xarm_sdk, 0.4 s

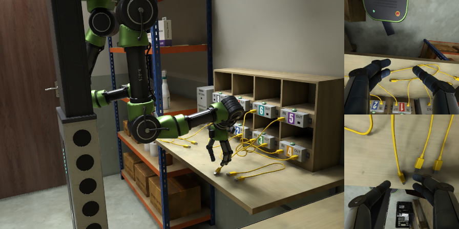R 398 -198 920, -3 -4 -100, 20 -98 3, 45, tips 0 -32 146, 12 31 147, -12 31 147. L 281 212 983, 25 -1 -97, 0 100 -1, 46, tips 0 32 146, 12 -31 147, -12 -31 146. Base. Camera -247 -1193 1402, 40 89 -23, 91 -42 -5
right.set_servo_cartesian([397.9, -197.8, 919.5, 178.2, 2.2, 11.7])
right.set_gripper_position(307)
right.move_thumb(0.0, -31.9, 145.7)
right.move_index(11.5, 30.7, 146.9)
right.move_middle(-11.5, 30.8, 146.8)
left.set_servo_cartesian([280.6, 211.5, 983.0, -179.6, 14.6, -179.9])
left.set_gripper_position(310)
left.move_thumb(0.0, 32.1, 145.5)
left.move_index(11.5, -31.0, 146.7)
left.move_middle(-11.5, -31.0, 146.3)
base.move(0.0, 0.0, 0.0)

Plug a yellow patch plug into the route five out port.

right.set_servo_cartesian([397.8, -198.0, 915.3, 178.7, 5.5, 11.2])
right.set_gripper_position(241)
right.move_thumb(0.0, -26.9, 145.7)
right.move_index(11.5, 25.7, 146.9)
right.move_middle(-11.5, 25.8, 146.8)
left.set_servo_cartesian([280.4, 211.4, 983.1, -179.6, 14.6, -179.9])
left.set_gripper_position(311)
left.move_index(11.5, -31.3, 146.4)
left.move_middle(-11.5, -31.6, 146.6)
base.move(0.1, -0.2, 0.0)
